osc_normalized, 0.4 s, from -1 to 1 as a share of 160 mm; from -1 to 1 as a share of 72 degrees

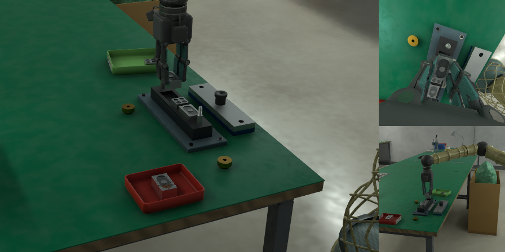R 803 -60 105, 0 0 -100, -97 -23 1, 32. Base. Camera 1085 1313 716, -21 -86 -47, -98 21 4

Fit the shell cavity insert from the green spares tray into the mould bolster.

[-0.002, 0.006, -0.111, 0.000, 0.000, 0.000, 0.61, 0.000, 0.000, 0.000]
